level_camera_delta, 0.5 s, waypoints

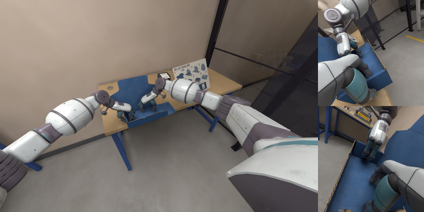R -87 638 664, 0 100 -1, -100 0 -9, 62, tips 21 16 153, 29 99 154, 5 99 154. L -231 630 558, 0 100 0, -90 0 -44, 22, tips 22 -36 152, 30 -78 153, 6 -80 153. Base. Head -25 42. Camera 664, 0 67 74, 100 0 0

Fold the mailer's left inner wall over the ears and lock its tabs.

R500523500500500499499t500500501i500501501m501501501 L499504500500500500485t500494499i500505499m500501499 B500500500
